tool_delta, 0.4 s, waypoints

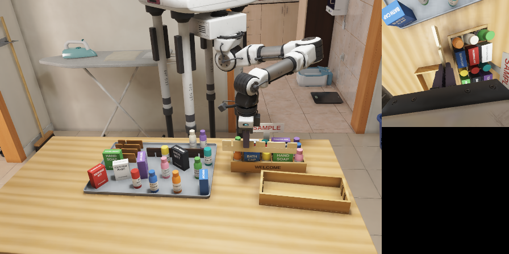R 150 613 955, 0 100 -1, 20 1 98, 4. Base. Camera 759, -4 49 87, 100 7 0

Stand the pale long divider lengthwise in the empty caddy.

R365447524501499502496 B500500500
